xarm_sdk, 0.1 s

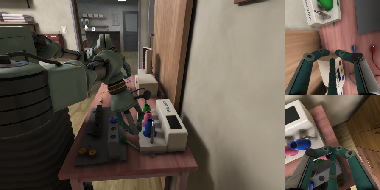R 544 -180 146, 35 -18 -92, -78 -60 -18, 2, tips 0 -10 146, 5 3 145, -9 7 146. L 512 291 200, 53 -21 -82, -82 -36 -44, 20, tips 0 18 146, 15 -9 146, -16 -9 147. Base. Camera 528 -599 475, 8 91 -42, 100 -8 2
right.set_servo_cartesian([544.3, -180.2, 146.2, -168.9, -20.7, -56.4])
right.set_gripper_position(13)
right.move_thumb(0.0, -10.5, 146.0)
right.move_index(4.7, 2.7, 145.4)
right.move_middle(-9.3, 6.5, 146.0)
left.set_servo_cartesian([511.7, 291.4, 199.7, -152.0, -21.5, -77.3])
left.set_gripper_position(118)
left.move_thumb(0.0, 17.7, 146.4)
left.move_index(15.4, -9.0, 146.5)
left.move_middle(-15.7, -9.1, 146.7)
base.move(0.0, 0.0, 0.0)

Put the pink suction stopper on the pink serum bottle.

right.set_servo_cartesian([555.3, -154.1, 204.4, -175.2, -37.3, -43.7])
right.set_gripper_position(0)
right.move_thumb(0.0, -5.1, 143.6)
right.move_index(0.4, 0.5, 143.1)
right.move_middle(-2.3, 0.7, 141.8)
left.set_servo_cartesian([511.2, 291.8, 199.4, -151.9, -21.6, -77.3])
left.set_gripper_position(122)
left.move_thumb(0.0, 18.0, 146.5)
left.move_index(15.7, -9.2, 146.6)
left.move_middle(-16.0, -9.2, 146.8)
